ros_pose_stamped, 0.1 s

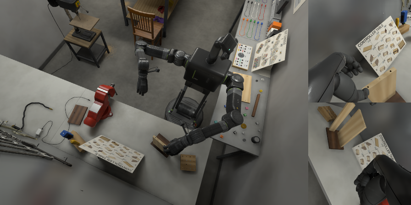R 398 -333 331, 10 -14 -98, 82 58 0, 0, tips 21 44 80, 18 47 124, 6 44 74, -10 40 66, -23 39 60. L 650 8 367, -3 -33 -94, -93 36 -9, 40, tips 15 -19 124, 21 -74 125, 5 -75 125, -12 -75 122, -27 -77 109. Base. Camera 830 13 1380, -35 -21 -91, -50 87 -1
right_pose: {position: {x: 0.3982, y: -0.3334, z: 0.3312}, orientation: {x: 0.459, y: 0.884, z: -0.040, w: 0.077}}
right_gripper: {position: 0.0000}
right_thumb: {thumb_x: 0.0211, thumb_y: 0.0442, thumb_z: 0.0803}
right_index: {index_x: 0.0175, index_y: 0.0469, index_z: 0.1242}
right_middle: {middle_x: 0.0058, middle_y: 0.0437, middle_z: 0.0745}
right_ring: {ring_x: -0.0102, ring_y: 0.0399, ring_z: 0.0660}
right_little: {little_x: -0.0226, little_y: 0.0392, little_z: 0.0601}
left_pose: {position: {x: 0.6501, y: 0.0076, z: 0.3672}, orientation: {x: 0.551, y: -0.818, z: 0.127, w: 0.107}}
left_gripper: {position: 0.0400}
left_thumb: {thumb_x: 0.0149, thumb_y: -0.0194, thumb_z: 0.1243}
left_index: {index_x: 0.0209, index_y: -0.0742, index_z: 0.1252}
left_middle: {middle_x: 0.0045, middle_y: -0.0746, middle_z: 0.1250}
left_ring: {ring_x: -0.0121, ring_y: -0.0749, ring_z: 0.1218}
left_little: {little_x: -0.0274, little_y: -0.0770, little_z: 0.1092}
base: {forward: 0.0000, left: 0.0000, turn_left: 0.000}

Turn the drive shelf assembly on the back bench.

right_pose: {position: {x: 0.3984, y: -0.3333, z: 0.3314}, orientation: {x: 0.459, y: 0.884, z: -0.040, w: 0.077}}
right_thumb: {thumb_x: 0.0217, thumb_y: 0.0436, thumb_z: 0.0806}
right_index: {index_x: 0.0173, index_y: 0.0475, index_z: 0.1253}
right_middle: {middle_x: 0.0058, middle_y: 0.0437, middle_z: 0.0744}
right_ring: {ring_x: -0.0103, ring_y: 0.0399, ring_z: 0.0659}
right_little: {little_x: -0.0224, little_y: 0.0393, little_z: 0.0605}
left_pose: {position: {x: 0.6489, y: -0.0163, z: 0.3529}, orientation: {x: 0.558, y: -0.826, z: 0.065, w: 0.049}}
left_gripper: {position: 0.0403}
left_thumb: {thumb_x: 0.0150, thumb_y: -0.0190, thumb_z: 0.1242}
left_index: {index_x: 0.0209, index_y: -0.0748, index_z: 0.1253}
left_middle: {middle_x: 0.0045, middle_y: -0.0746, middle_z: 0.1251}
left_ring: {ring_x: -0.0121, ring_y: -0.0753, ring_z: 0.1217}
left_little: {little_x: -0.0273, little_y: -0.0768, little_z: 0.1092}
base: {forward: -0.0002, left: 0.0000, turn_left: 0.000}
